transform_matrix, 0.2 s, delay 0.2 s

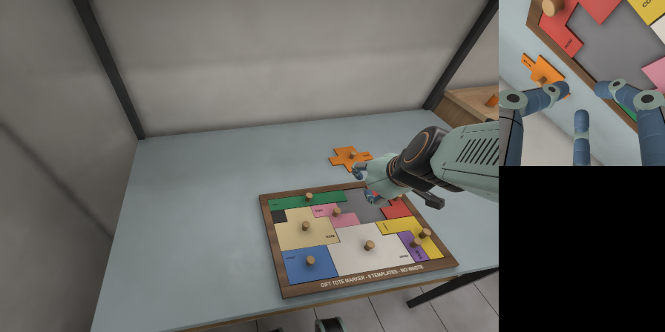R 379 -157 88, 49 -19 -85, -11 95 -28, 32, tips 0 -24 147, 21 12 146, -21 12 146. Base. Camera 81 196 528, 67 -12 -73, -17 -99 0
matrix: -0.865 -0.107 0.490 0.379 -0.227 0.955 -0.192 -0.157 -0.447 -0.278 -0.850 0.088; gripper: 0.032; thumb: 0.000 -0.024 0.147; index: 0.021 0.012 0.146; middle: -0.021 0.012 0.146
base: 0.000 0.000 0.000

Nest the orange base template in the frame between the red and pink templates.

matrix: -0.896 -0.141 0.421 0.473 -0.227 0.960 -0.163 -0.193 -0.381 -0.242 -0.892 0.081
